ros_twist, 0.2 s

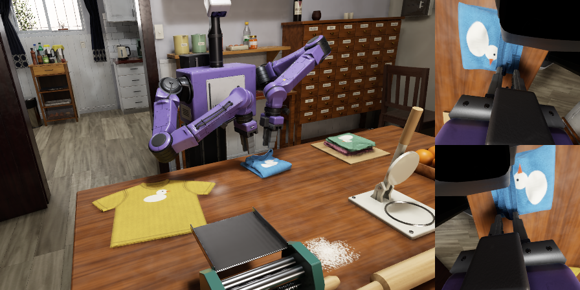R 355 -44 80, 1 14 -99, 100 -2 1, 24. L 356 58 79, 0 -13 -99, -100 2 0, 24. Base. Camera 1282 -696 531, -82 45 -35, 50 87 -5

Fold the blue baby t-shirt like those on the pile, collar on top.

right_twist: {linear: {x: 0.043, y: 0.001, z: -0.005}, angular: {x: 0.00, y: 0.00, z: 0.00}}
right_gripper: {position: 0.024}
left_twist: {linear: {x: 0.046, y: 0.005, z: 0.000}, angular: {x: 0.00, y: 0.00, z: 0.00}}
left_gripper: {position: 0.024}
cmd_vel: {linear: {x: 0.000, y: 0.000}, angular: {z: 0.00}}
